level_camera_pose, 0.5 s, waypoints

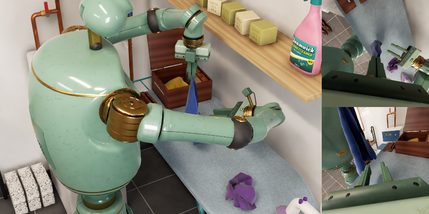R 184 979 1330, -85 29 43, 45 1 89, 29. L 98 824 1349, 0 100 -1, 97 0 -26, 2. Base. Camera 2016, -1 58 82, 100 1 0
R546745583415529543545501589029 L525706587500600499597500474002 B500500500

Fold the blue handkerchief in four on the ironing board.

R546745583415529543546501589029 L525706587500600499597500474000
